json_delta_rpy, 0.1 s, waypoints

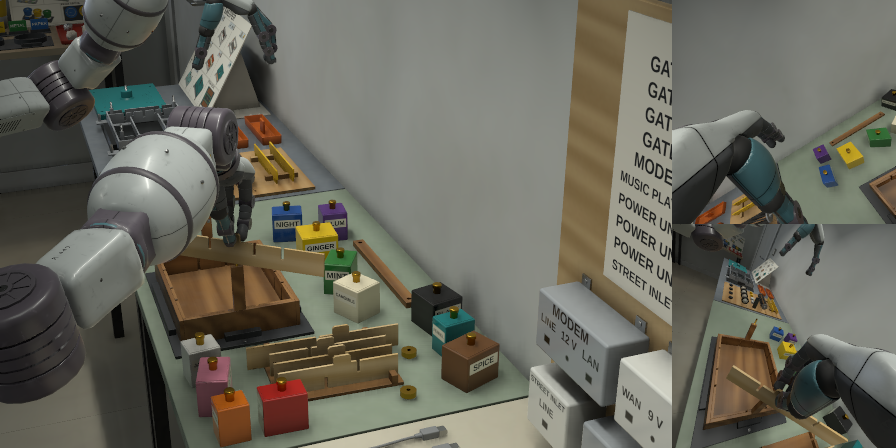R 665 -156 1058, 4 8 -100, 57 82 10, 0, tips 22 48 153, 34 68 155, 9 68 154. L 783 274 1233, 0 0 -100, -100 0 0, 119, tips 22 14 152, 34 -129 154, 9 -130 154. Base. Camera 364 -1605 1708, 29 87 -40, 95 -32 -2

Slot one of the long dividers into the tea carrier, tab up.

{"right": {"position": {"x": -44.7, "y": 45.4, "z": -2.0}, "rotation": {"roll": 0.6, "pitch": 0.7, "yaw": -18.2}, "thumb": {"thumb_x": 1.0, "thumb_y": 10.0, "thumb_z": -3.5}, "index": {"index_x": -0.6, "index_y": -4.0, "index_z": -1.5}, "middle": {"middle_x": 0.4, "middle_y": -2.8, "middle_z": -1.0}}, "left": {"position": {"x": 0.2, "y": 0.6, "z": -0.3}, "thumb": {"thumb_x": 0.0, "thumb_y": -0.1, "thumb_z": 0.0}, "index": {"index_x": -0.5, "index_y": -0.2, "index_z": -0.1}, "middle": {"middle_x": 0.1, "middle_y": 0.0, "middle_z": 0.0}}, "base": {"forward": -0.3, "left": 0.1, "turn_left": 0.0}}
